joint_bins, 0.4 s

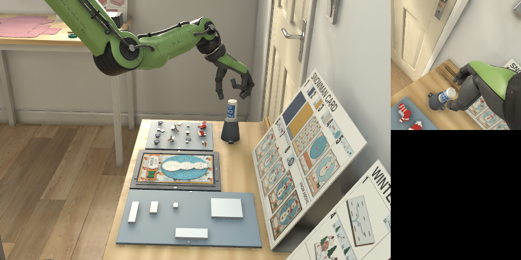R joints 19 27 75 -68 42, 558 -439 140, -2 -3 -100, 70 -71 1, 50, tips 15 14 124, 23 80 125, 6 79 125, -10 40 66. Torso joints 854. Base. Camera -561 -1004 645, 76 47 -45, 53 -84 2

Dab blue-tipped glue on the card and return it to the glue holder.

129 124 106 151 129 134 128 128 128 128 128 128 128 128 128 128 128 128 128 128 128 128
